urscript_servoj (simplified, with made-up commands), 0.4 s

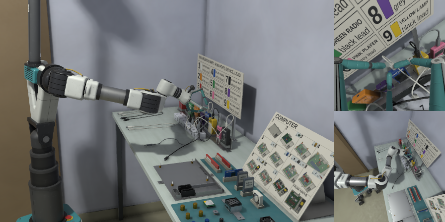R joints 80 38 -92 88 14 -72 -113, 866 -285 133, 80 -37 -47, -57 -23 -79, 24, tips 0 -18 167, 16 10 167, -16 9 168. Torso joints 292. Base. Camera -583 -1795 796, 58 76 -31, 80 -60 1
servoj([1.3939, 0.6668, -1.6124, 1.5279, 0.2472, -1.2507, -1.9665])
rq_move(220)
set_thumb([0.000, -0.018, 0.167])
set_index([0.016, 0.010, 0.167])
set_middle([-0.016, 0.009, 0.168])
set_torso([0.292])
set_base([0.000, 0.000, 0.0000])

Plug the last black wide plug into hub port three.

servoj([1.4171, 0.6933, -1.6207, 1.6341, 0.2596, -1.3305, -1.9525])
rq_move(221)
set_base([0.000, 0.000, 0.0001])
